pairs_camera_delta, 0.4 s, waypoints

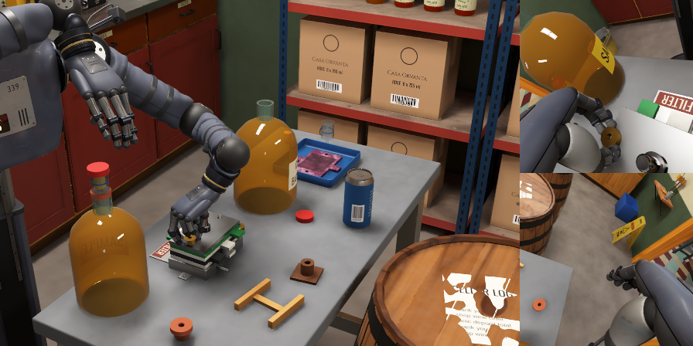R -261 -79 1267, 0 88 47, 68 35 -65, 96, tips 15 -12 123, 21 106 124, 4 106 125, -13 107 122, -28 104 102. L -157 145 1622, 0 88 47, 90 -21 38, 20, tips 15 -29 124, 24 -64 125, 6 -64 125, -10 -43 56, -22 -42 51. Camera 987, 0 -88 -47

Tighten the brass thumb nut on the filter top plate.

R: position x=+0 y=-1 z=+1 | L: position x=+0 y=+0 z=+0 rotation rx=+0.0 ry=+2.6 rz=+1.4 grip=-15 thumb thumb_x=+3 thumb_y=-25 thumb_z=-10 index index_x=-2 index_y=+14 index_z=-5 middle middle_x=-1 middle_y=+11 middle_z=-5 ring ring_x=+0 ring_y=+0 ring_z=+0 little little_x=+0 little_y=+0 little_z=+0
